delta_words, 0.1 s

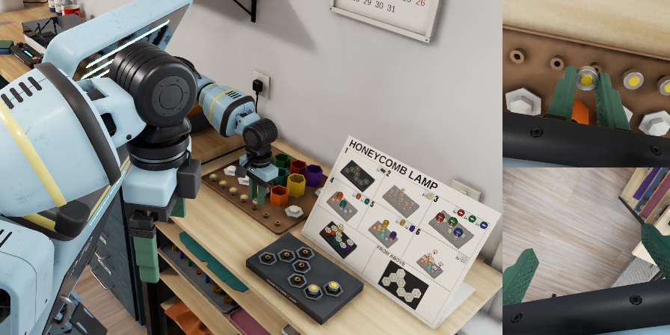R -91 427 477, 0 100 0, 15 0 99, 110. L 52 872 1154, 1 100 -1, -66 1 75, 21. Base. Camera 927, 2 55 83, 100 -4 0

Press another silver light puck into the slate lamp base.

R right 1 near 1 L right 15 up 16 near 45 tipaway 0 close 21 B500500500
